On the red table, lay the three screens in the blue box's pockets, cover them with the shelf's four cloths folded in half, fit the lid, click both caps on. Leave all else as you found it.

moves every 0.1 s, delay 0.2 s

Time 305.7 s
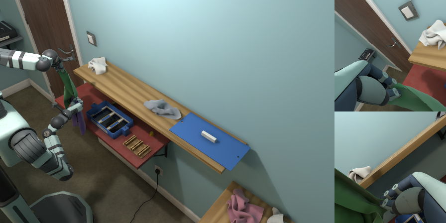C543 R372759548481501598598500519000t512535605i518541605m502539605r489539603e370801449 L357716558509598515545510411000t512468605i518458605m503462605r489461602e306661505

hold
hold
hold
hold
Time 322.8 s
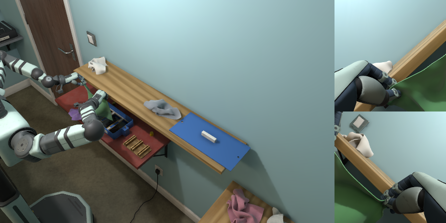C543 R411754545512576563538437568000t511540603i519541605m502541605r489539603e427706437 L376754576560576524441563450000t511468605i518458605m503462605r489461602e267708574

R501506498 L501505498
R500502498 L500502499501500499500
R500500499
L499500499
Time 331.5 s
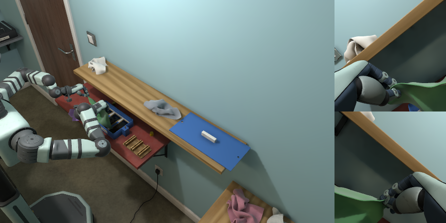C543 R411771541516586549566454560000t511541603i519541605m502541605r489539603e425752452 L377771572546586522449546427000t512468605i518458605m503461605r489461602e288738577

R511493488495505503500e501431499 L496491497497499504500e506470498
R507489490495504505500e498459498 L497489496496499504500e504476497
R501490495496501505500e498479499 L498490496496500503500e501482498
R499494498e498488499 L498494498497500502500e499489499
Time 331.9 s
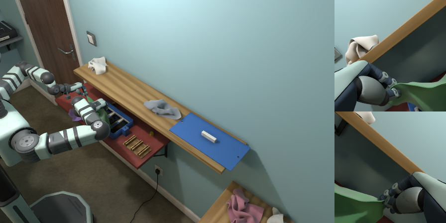C543 R410768540513588545568459561000t511541603i519542605m502541606r489539603e427724455 L376768571543589518448540425000t512467605i518458605m503461605r489461602e291727577

R499497500499500501500 L499497499e500494499
hold
hold
hold
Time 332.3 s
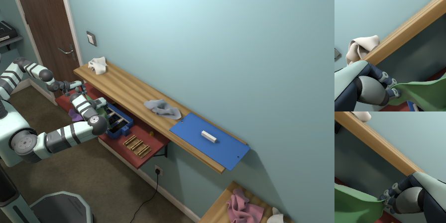C543 R410766539509591541570465562000t511541603i519542605m502541606r489539603e426717454 L376766570540591514447535423000t512467605i518458605m503461606r489461602e291721577

L499499498
hold
hold
R498498499e499494501 L499498499
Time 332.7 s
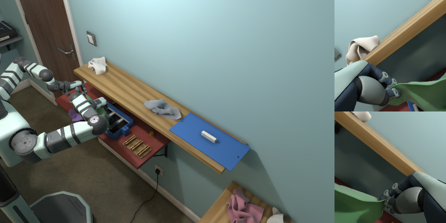C543 R410766539509591541570465562000t511541603i519542605m502541606r489539603e426717455 L376766570540591514447535423000t512467605i518458605m503461606r489461602e291720576

R498496498499500499500e498490501 L498496499500501501500e497493500
R497493498499499499500e497489501 L496494499e496489499
R495490498499498499500e496486500 L494490498501502501500e493488499
R493486498499498499500e494480501 L493486498501503502500e491483497
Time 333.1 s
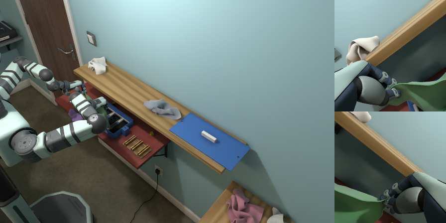C543 R410765539509591541570465563000t511541603i519542605m502541606r489539603e425715455 L376765570539591514446535423000t512467605i518458605m503461606r489461602e291719576

R492485498498498498500e492477502 L490485498501502502500e489481497
R490486497498498499500e490476502 L487486496501502502500e488482496
R487488496498498500500e489476502 L485489493500502502500e488482496
R486492494498499500500e488478504 L483493491499501502500e488482495
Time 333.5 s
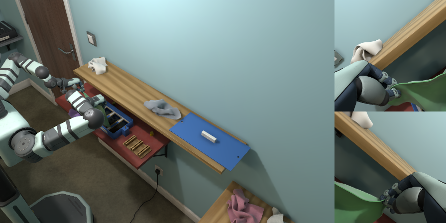C543 R408760539510591539567465565000t511541603i519542605m502541606r489539603e423706455 L373760570538592514443535425000t511467605i518458605m503461606r489461602e287712575

R486496493498500500500e487479505 L482496490499501502500e489483494
R486498493498500501500e487480505 L482498489499500502500e490484494
R485499493498500502500e487482505 L482499489498500501500e490484493
R486501493e488486506 L483501489498500501500e491486494
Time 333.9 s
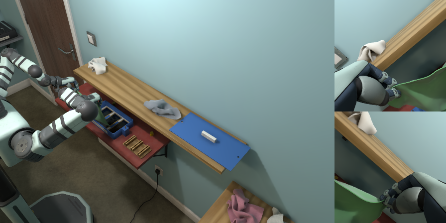C543 R402757537509593537566467567000t511541603i519542605m502541606r489539603e417696456 L365757567536593513441533426000t511467605i518458605m503461606r489461602e282703573

R488505494499500501500e489490507 L486504491499500502500e494489494
R491509497e490492508 L491507494e498499500
R495510498e492494508 L496507497e501511505
hold
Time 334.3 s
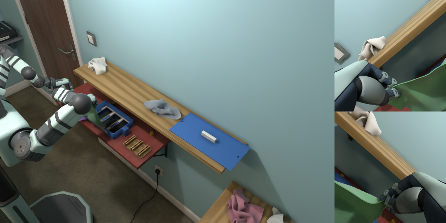C543 R396758534507593535567470568000t511541603i519542605m502541606r489539603e412689459 L358758563534593510440530425000t511467605i518458605m503461606r489461602e278697570

R499501499
L499499498500500500500
hold
hold
